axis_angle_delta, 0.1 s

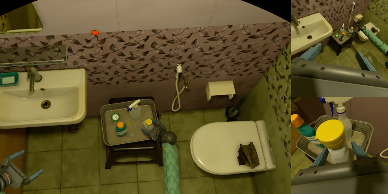R 852 -457 595, 64 52 -57, 63 -78 0, 74. L 577 97 1118, 54 -54 -64, -74 -66 -7, 110. Camera 253 -341 2414, 40 -6 -91, -13 -99 1

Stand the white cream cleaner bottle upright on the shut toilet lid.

right position: 0.2 0.1 -0.1; rotation: -0.89 0.20 -0.41 0.1; gripper: 6.1
left position: 0.0 0.0 0.0; rotation: -0.75 -0.65 -0.14 0.1
